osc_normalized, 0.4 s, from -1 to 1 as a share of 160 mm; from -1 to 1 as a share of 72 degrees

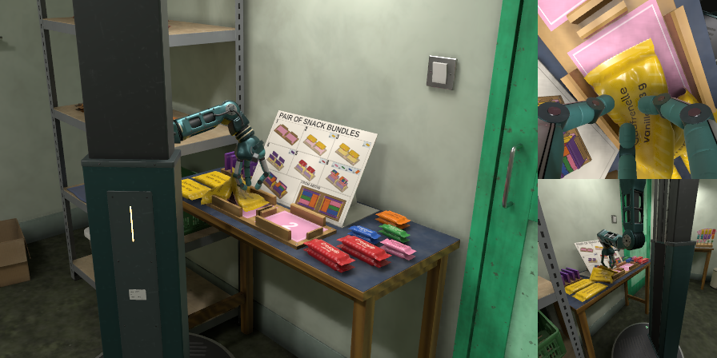R 196 -287 77, 0 0 -100, 27 96 0, 29, tips 0 -25 152, 19 11 151, -19 11 151. Base. Camera -1532 -385 730, 94 2 -34, 2 -100 1

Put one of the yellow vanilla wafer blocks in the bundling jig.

[0.002, -0.003, -0.098, 0.000, 0.000, 0.000, 0.54, 0.000, -0.003, 0.011, 0.034, 0.019, 0.015, -0.033, 0.019, 0.016, 0.000, 0.000, 0.000]
